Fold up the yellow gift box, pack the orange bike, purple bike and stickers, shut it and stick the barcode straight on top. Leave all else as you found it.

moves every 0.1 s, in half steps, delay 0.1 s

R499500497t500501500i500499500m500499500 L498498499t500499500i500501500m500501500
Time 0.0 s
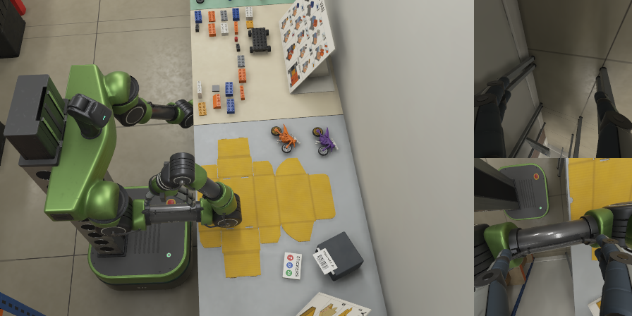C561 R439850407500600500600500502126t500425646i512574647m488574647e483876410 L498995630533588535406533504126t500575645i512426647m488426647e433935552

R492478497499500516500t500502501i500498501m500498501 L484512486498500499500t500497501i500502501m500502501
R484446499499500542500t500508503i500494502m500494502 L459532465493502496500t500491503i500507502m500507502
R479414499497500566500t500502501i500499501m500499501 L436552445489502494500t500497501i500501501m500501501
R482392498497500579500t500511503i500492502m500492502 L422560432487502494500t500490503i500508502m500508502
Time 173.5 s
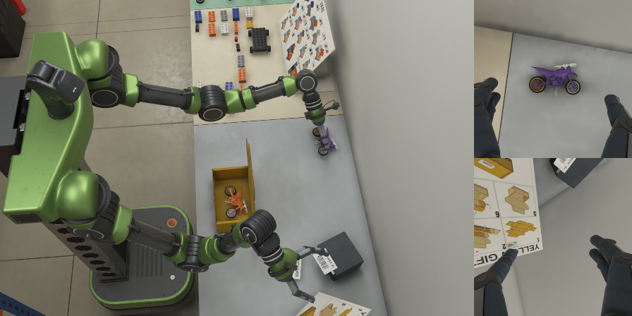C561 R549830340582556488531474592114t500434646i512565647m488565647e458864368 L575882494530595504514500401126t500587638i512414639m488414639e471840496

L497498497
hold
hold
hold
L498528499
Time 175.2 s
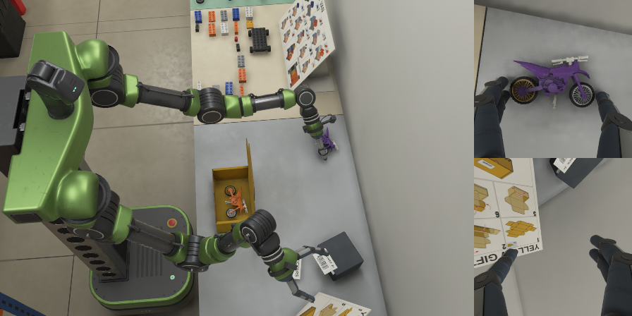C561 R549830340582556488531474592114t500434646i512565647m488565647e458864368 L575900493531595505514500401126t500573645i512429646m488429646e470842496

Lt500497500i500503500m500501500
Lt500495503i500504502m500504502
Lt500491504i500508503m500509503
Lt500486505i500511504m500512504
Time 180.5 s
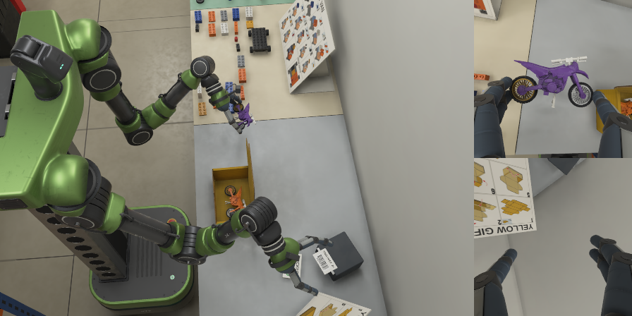C561 R549810340582556488531474592114t500434646i512565647m488565647e458844368 L492867502551586493506489401123t500571645i512430647m488430647e397866488

R498498499 L420486393503510505500
L450494372507510511500
L472502362510510514500
L489508357510508514500
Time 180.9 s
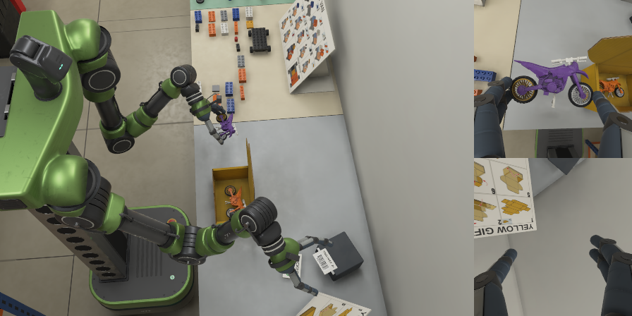C561 R549810340582556488531474592114t500434646i512565647m488565647e458844368 L477865484550586491502489401123t500571645i512430647m488430647e381866481

L500514355509504511500
L506518355508498507500
L513524355508494503500
L515526355506492500500
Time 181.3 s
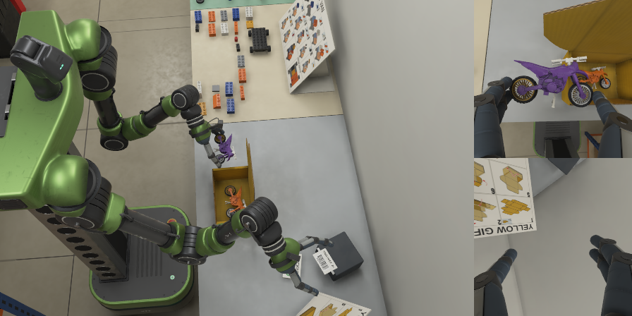C561 R549810340582556488531474592114t500434646i512565647m488565647e458844368 L478867461544590496501495400123t500571645i512430647m488430647e381866485

L519528355504492499500
L518528358504492499500
L518526369504492499500
L512518401
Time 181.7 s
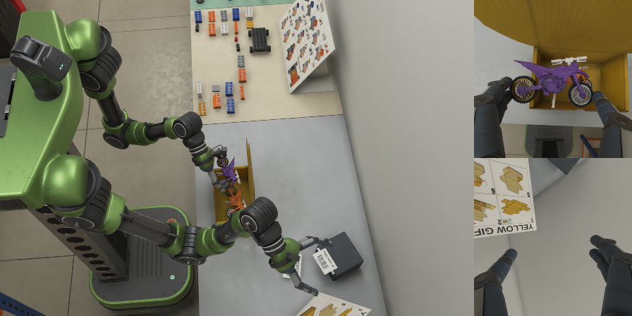C561 R549810340582556488531474592114t500434646i512565647m488565647e458844368 L481872439544590502506499400123t500571645i512430647m488430647e389867485

L508510439
L503504472
L499502489
L499500497
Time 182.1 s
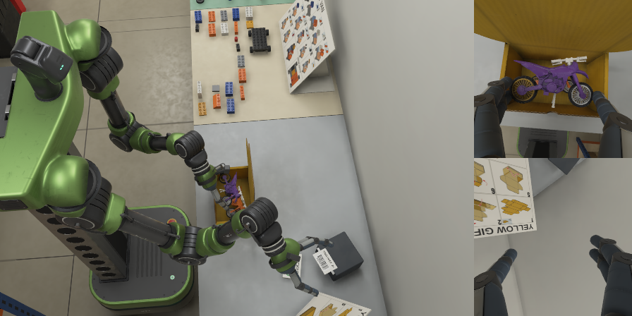C561 R549810340582556488531474592114t500434646i512565647m488565647e458844368 L482874429544590504508500400123t500571645i512430647m488430647e392867483

hold
hold
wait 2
L499498504
hold
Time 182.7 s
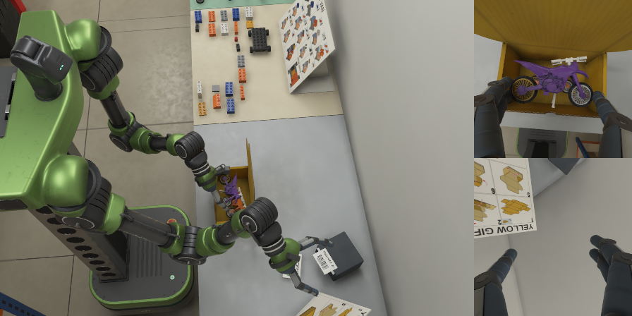C561 R549810340582556488531474592114t500434646i512565647m488565647e458844368 L482874428544590503508500400123t500571645i512430647m488430647e392867483

hold
hold
hold
L506528502499500508500
L512558502499500515500
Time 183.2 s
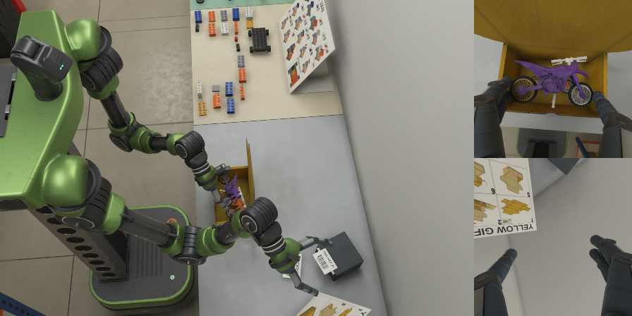C561 R549810340582556488531474592114t500434646i512565647m488565647e458844368 L483875429543590503507500400123t500571645i512430647m488430647e392867483

L518582504499500521500
L518586504499500523500
L511570504
L506550502499500510500
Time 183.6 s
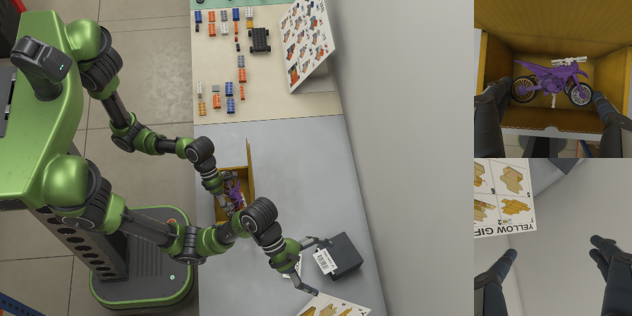C561 R549810340582556488531474592114t500434646i512565647m488565647e458844368 L485888429533594503507500400123t500571645i512430647m488430647e394867482

L501534503
L499526502t500491503i500508502m500509502
R497498501 L497518501t500497501i500503501m500503501
Lt500501500i500499500m500499500
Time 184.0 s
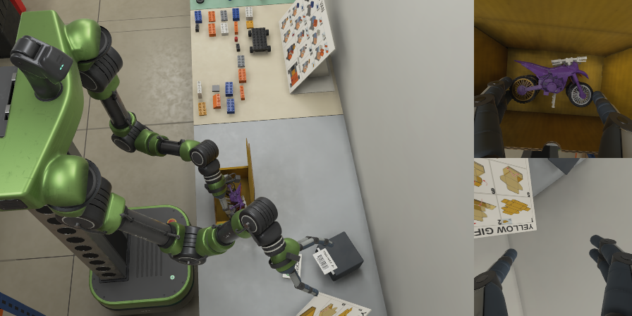C561 R549810340582556488531474592114t500434646i512565647m488565647e458844368 L486893429531595502508500400124t500571645i512430647m488430647e394867482

Lt500502500i500498500m500498500
Lt500503500i500497500m500497500
Lt500504499i500496499m500496499
Lt500504499i500496499
Lm500498499
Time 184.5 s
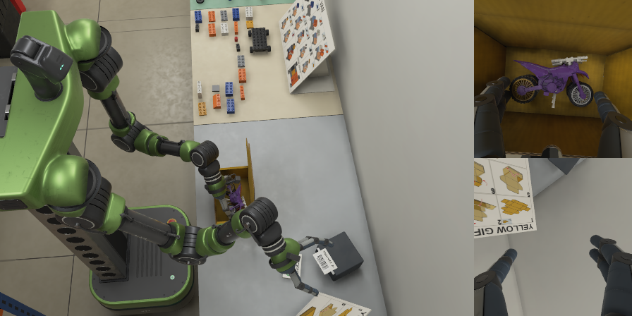C561 R549810340582556488531474592114t500434646i512565647m488565647e458844368 L486894429531595502508500400126t500576645i512426646m488426646e394867482

hold
Lm500499500
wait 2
L491464501501500492500
L485430499501500484500
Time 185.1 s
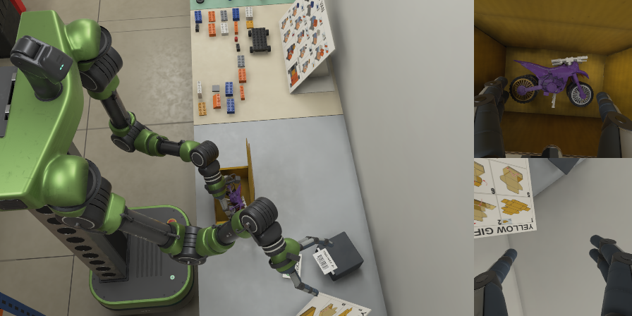C561 R549810340582556488531474592114t500434646i512565647m488565647e458844368 L486893429531595502508500400126t500578644i512424645m488424645e394867482

L479402499501500477500
L477394507502500475500t500496501i500503501m500503501
L486406542505504478500t500496502
L497424583508508484500t500497501i500503501m500504501
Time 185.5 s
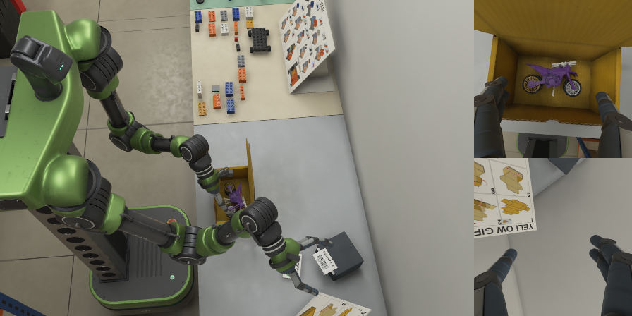C561 R549810340582556488531474592114t500434646i512565647m488565647e458844368 L483879430542591503507500400126t500576645i512425646m488425646e392867483

L505438618511510487500t500497501i500503501
L509444632511512487500t500495501i500504501m500503501
L512444635511512485500t500497500i500504500m500503500
L514444635514510484500t500496500i500505500m500505500
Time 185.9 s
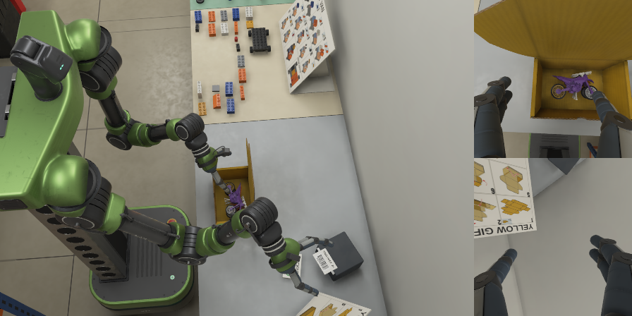C561 R549810340582556488531474592114t500434646i512565647m488565647e458844368 L484868447549587505502505400125t500571646i512429647m488429647e388867485

L522438630513508479500t500497499i500504499
L528434623515506475500t500493500i500504500m500507500
L535432609513502473500t500496500i500505500m500504500
L540432594513500473500t500493500i500509500m500507500
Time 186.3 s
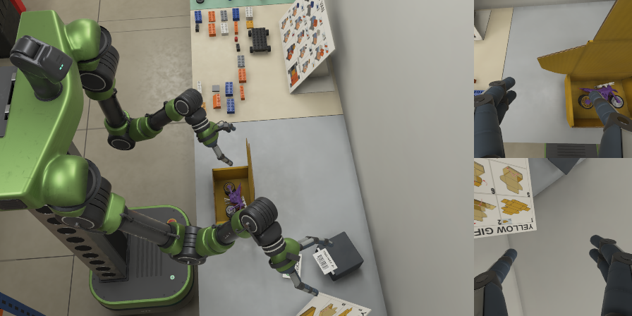C561 R549810340582556488531474592114t500434646i512565647m488565647e458844368 L489857470561579509498512401111t500564646i512436647m488437647e389867484

L548428584512498470500t500499500i500501500m500501500
L558426580515496469500t500495501i500503501m500503501
L568422580517496468500t500495500i500506500m500506500
L578422577520496471500t500490499i500511499m500510499
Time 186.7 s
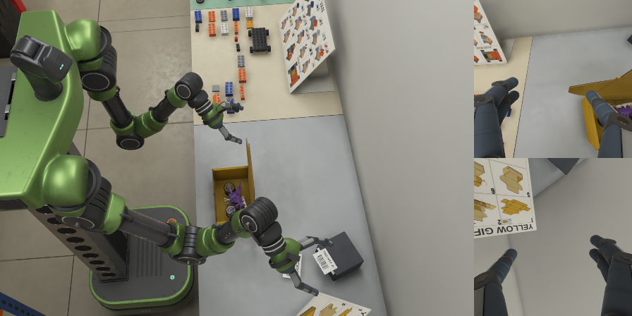C561 R549810340582556488531474592114t500434646i512565647m488565647e458844368 L498846483573567515502520402101t500559646i512441647m488441647e397866485

L579428566523498476500t500491499i500510499m500509499
L575440559523498480500t500490500i500512500m500511500
L580454565527494477500t500488500i500513500m500512500
L585466579527490469500t500488500i500513500m500512500
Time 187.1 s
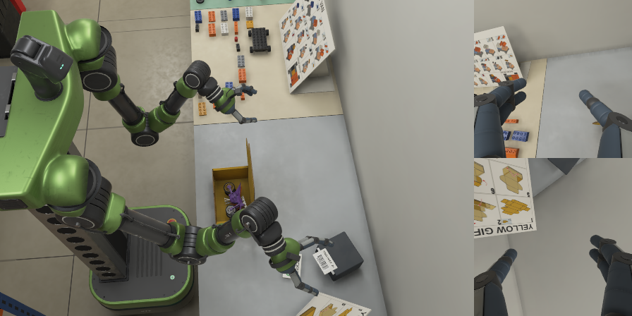C561 R549810340582556488531474592114t500434646i512565647m488565647e458844368 L511835494580555524506531405074t500546646i512456646m488454647e410865488

L586488596526486460500t500489500i500512500m500512500
L575504605524486453500t500499500i500501500m500501500
L551512582518488464500t500495499i500504500m500504500
Lt500496500i500503500m500504500
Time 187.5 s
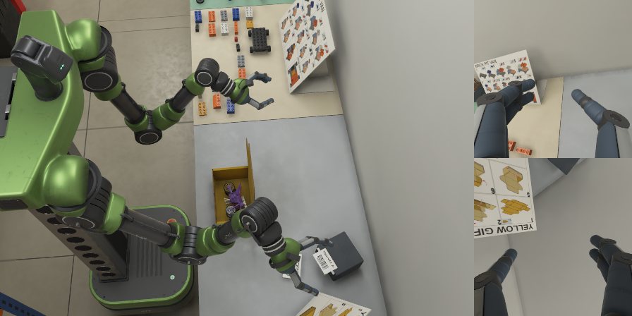C561 R549810340582556488531474592114t500434646i512565647m488565647e458844368 L524834509587534535520541411058t500538646i512464646m488462647e409865489

L508504522506496489500t500495500i500505500m500505500
Lt500499500i500501500m500501500
Lt500495499i500504499m500504499
Lt500498500i500502500m500503500
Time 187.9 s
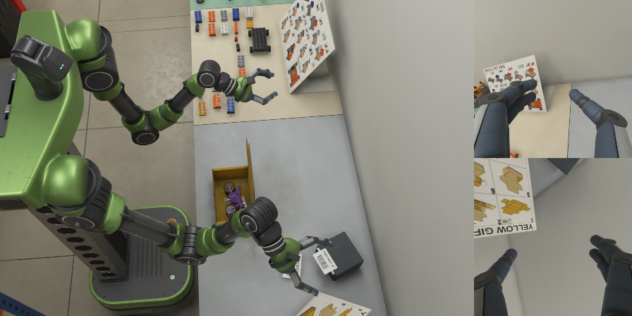C561 R549810340582556488531474592114t500434646i512565647m488565647e458844368 L525834511588529537523542412050t500534645i512467646m488466647e407865489

Lt500496500i500503500m500503500 B499499500
Lt500501500i500500501m500501500 B492494500
L496498499t500501500 B480485500
Li500499500 B469477500
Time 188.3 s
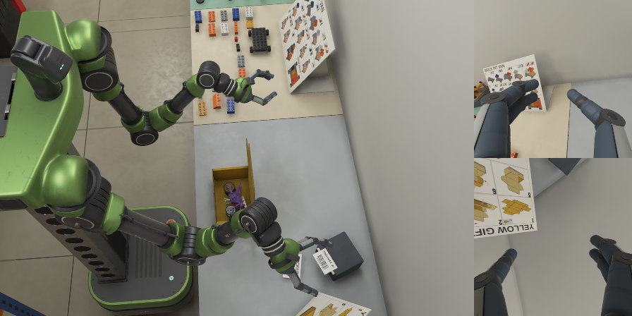C561 R548811339582556488531475592114t500434646i512565647m488565647e457844367 L524835511588529537523542412045t500531645i512469647m488469646e406865488

B463473500
B464473499
B472479499
B486490500
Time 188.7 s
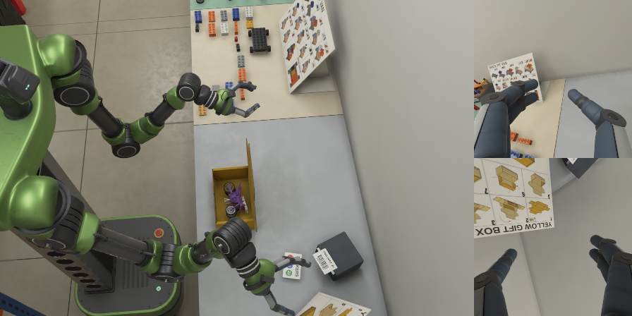C561 R531809325583555488531474591114t500434646i512565647m488565647e443844355 L507833496588528537524542412046t500532645i512469647m488469646e391865476

hold
hold
hold
hold
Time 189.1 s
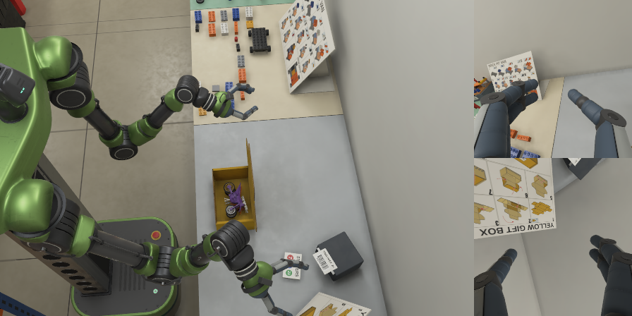C561 R533811326582556488531475592114t500434646i512565647m488565647e440844353 L508836497588529537523542412046t500532645i512469646m488469646e389865473

hold
hold
hold
hold
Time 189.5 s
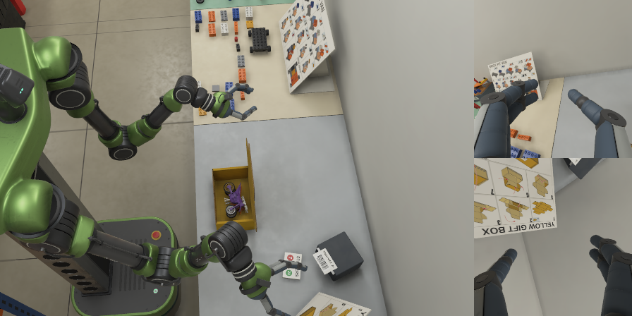C561 R530810324582556488531474592114t500434646i512565647m488565647e440844352 L506834495588528537524542412046t500532645i512469646m488469646e388865473

hold
hold
hold
hold
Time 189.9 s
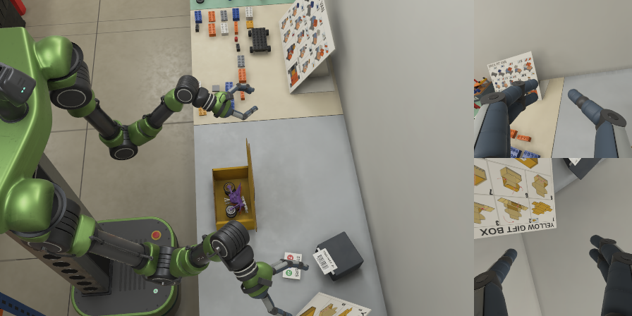C561 R531810325582556488531474592114t500434646i512565647m488565647e440844352 L507834496588529537524542412046t500532645i512469646m488469646e389865473

hold
R506530534496492518500
R515562568495486534500
R521588596491480546500
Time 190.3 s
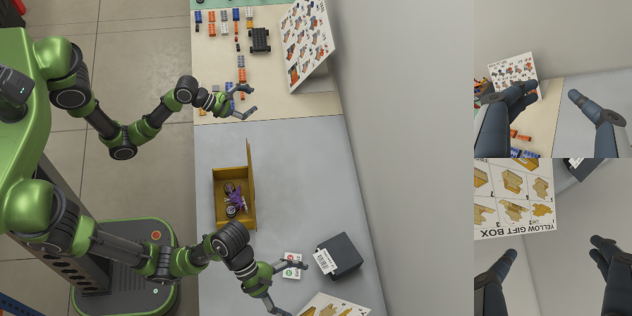C561 R532814328578561490530477593114t500434646i512565647m488565647e441844354 L507834496588529537524542412046t500532645i512469646m488469646e389865473

R521602602490478549500
R518610599492478550500
R516616592493480546500
R516622583496482545500
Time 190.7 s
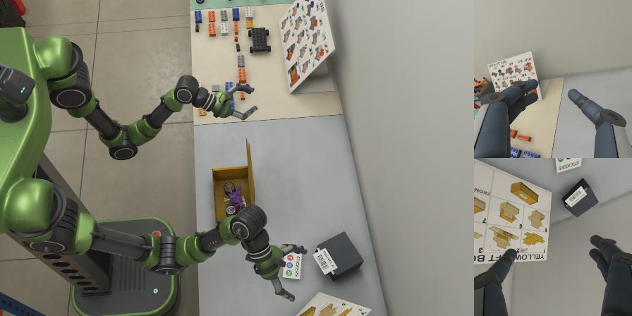C561 R535832344560580494523489597114t500434646i512565647m488565647e441843361 L507834496588529537524542412046t500532645i512469646m488469646e389865473

R516628577498484544500
R516632573500486544500
R515636570500490544500
R514636566502492545500
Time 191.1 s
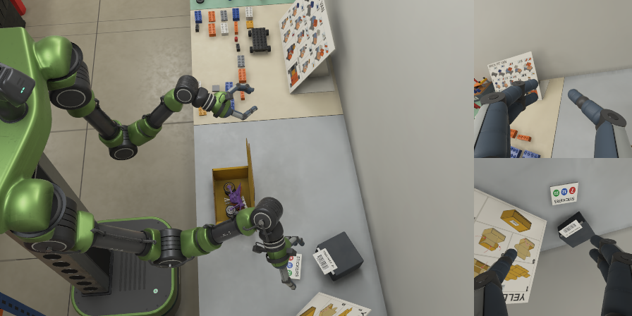C561 R537853356539592497517496598114t500434646i512565647m488565647e443842366 L507834496588529537524542412046t500532645i512469646m488469646e389865473

R513636563503494543500
R512634559503496543500
R510626552502498539500
R506594540501498528500
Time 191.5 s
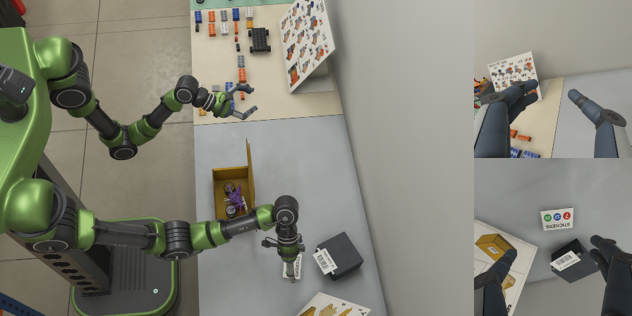C561 R540875366516599499515499599114t500434646i512565647m488565647e449835370 L507834496588529537524542412046t500532645i512469646m488469646e388865473

R501556523501500517500
hold
R497508503
hold
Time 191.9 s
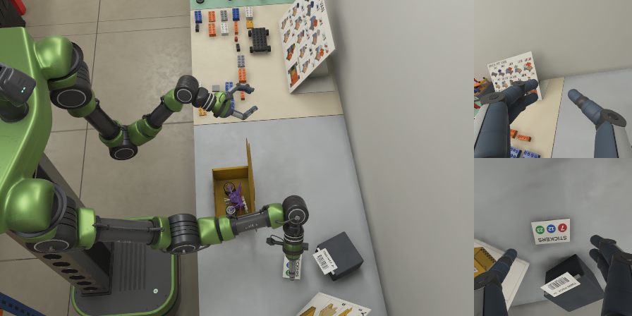C561 R540882369509600499515500599114t500434646i512565647m488565647e452831372 L507834496588529537524542412046t500532645i512469646m488469646e388865473

hold
hold
R498526499
R498554499
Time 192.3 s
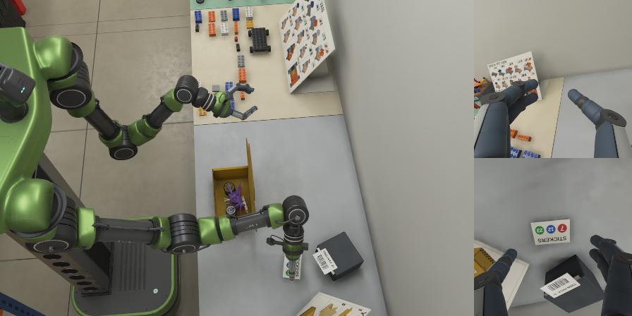C561 R540883369509600499515500599114t500434646i512565647m488565647e452830372 L507835496588529537524542412046t500532645i512469646m488469646e388865473

R500576500
R500580500
R500566500
R498550499
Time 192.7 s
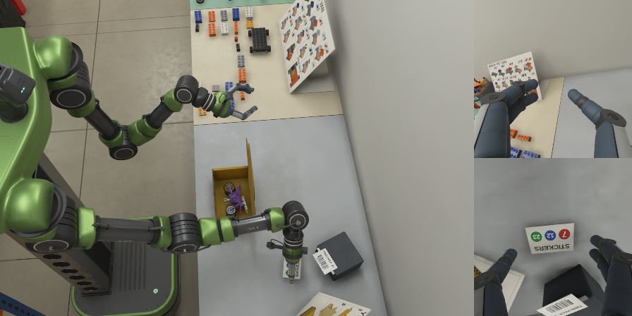C561 R540894369508600499515500599114t500434646i512565647m488565647e453829372 L507834496588529537524542412046t500532645i512469646m488469646e388865473

R496536499
R496528499
R496518499
hold
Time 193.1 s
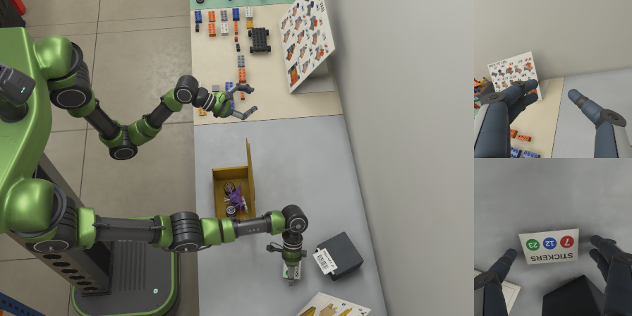C561 R540900369509600499515500599114t500434646i512565647m488565647e454828372 L507834496588529537524542412046t500532645i512469646m488469646e388865473

hold
Rt500504500i500496500m500496500
Rt500512500i500489500m500488500
Ri500489500
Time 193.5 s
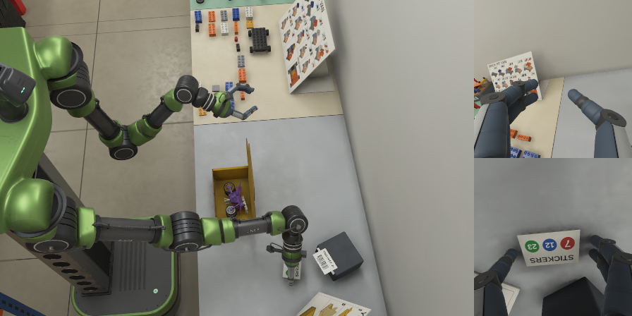C561 R540901369509600499515500599105t500439646i512561647m488560647e455827372 L507834496588529537524542412046t500532645i512469646m488469646e388865473

Rt500511500i500489500m500489500
Rt500511500i500488500m500489500
Rt500502500i500499500m500500499
Rt500503500i500498500m500498500
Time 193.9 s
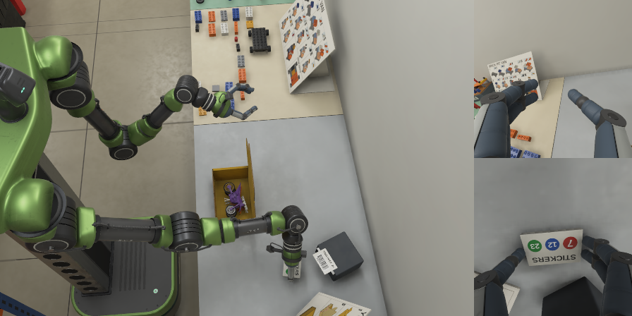C561 R540901369509600499515500599085t500449645i512552646m488551646e455827372 L507835496588529537524542412046t500532645i512469646m488469646e388865473

Rt500508500i500495500m500494500
Rt500511500i500492501m500491501
hold
Rt500512500i500489500m500489500
hold
Rm500489500
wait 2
R496492499
R496480499
R498454499
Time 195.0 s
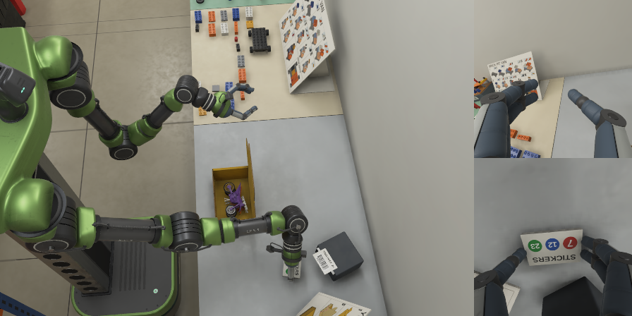C561 R540901369509600499515500599083t500450645i512551647m488550647e454828372 L507835496588529537524542412046t500532645i512469646m488469646e388865473

R497428495
R494418479499494496500
R487422456499488489500
R482436435501482485500
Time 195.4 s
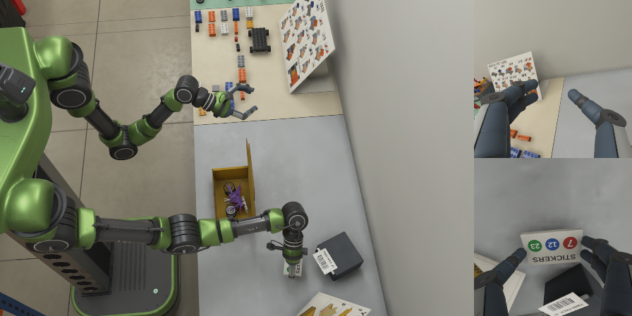C561 R540889367511599499513500599083t500450645i512550647m488550647e451833371 L507835496588529537524542412046t500532645i512469646m488469646e388865473

R479448425499480485500
R484466442500486487500
R488480466498492493500
R494492487
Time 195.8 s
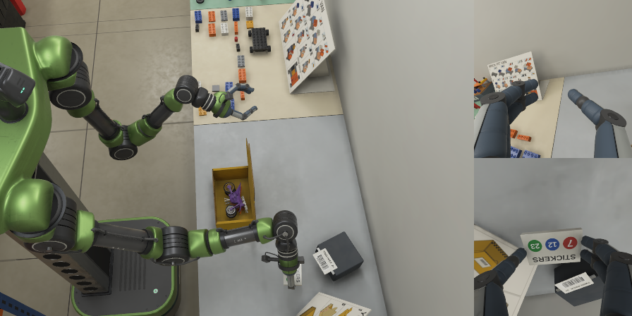C561 R538883358518598500505499600083t500450645i512550647m488550647e444840366 L507834496588529537523542412046t500532645i512469646m488469646e388865473

hold
hold
hold
B499500500
B492502500
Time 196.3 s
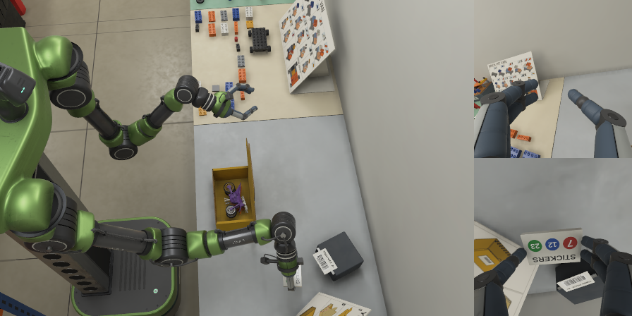C561 R538883357518598500504500600083t500450645i512550647m488550647e443842365 L507835496588529537524542412046t500532645i512469646m488469646e389865473

B479504500
B464507500
B452509500
B445510500
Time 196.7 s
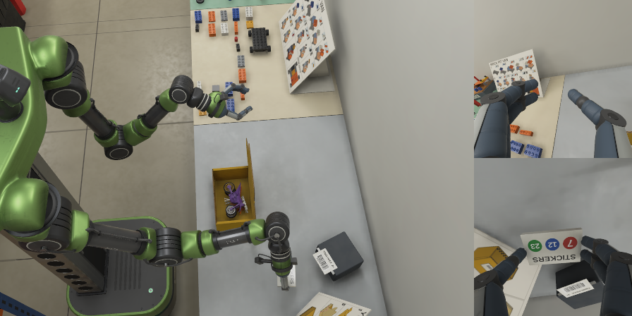C561 R527883358518598500504500600083t500450645i512550647m488550647e428842367 L497835497588529537523542412046t500532645i512469646m488469646e374865475

B444510500
B448510500
B456509500
B468506500
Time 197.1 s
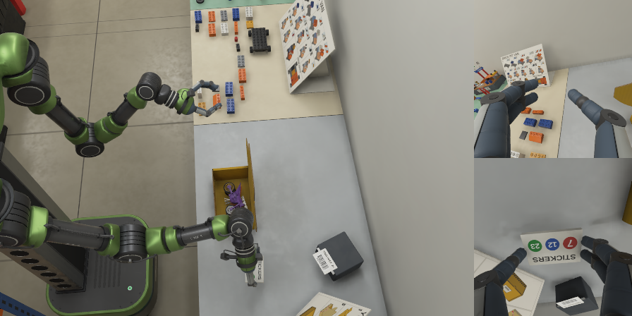C561 R504882361518598500504500600083t500450645i512550647m488550647e410842369 L473834500588528537524542412046t500532645i512469646m488469646e356865477

B483503500
hold
hold
hold
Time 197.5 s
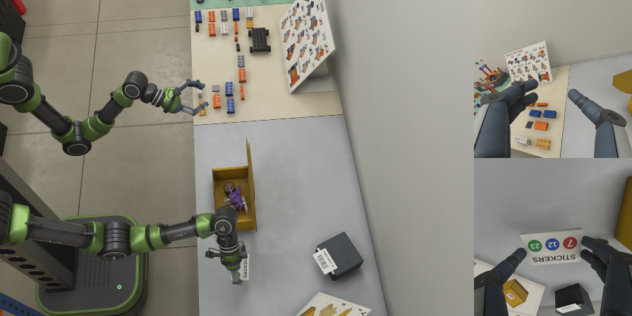C561 R496882362518598500504500600083t500450645i512550647m488550647e402841371 L465834501588528537524542412046t500532645i512469646m488469646e347865478

hold
hold
hold
hold
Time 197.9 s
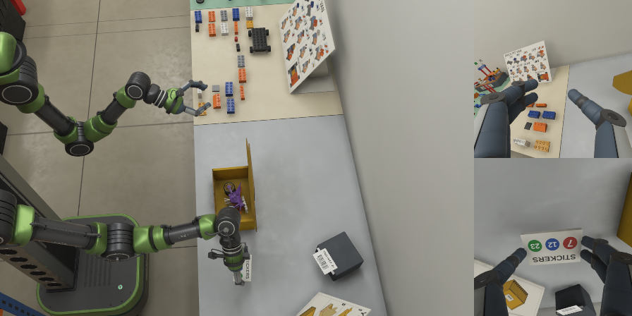C561 R496883362518598500504500600083t500450645i512550647m488550647e402842371 L466835501588529537523542412046t500532645i512469646m488469646e347865478

hold
hold
hold
hold
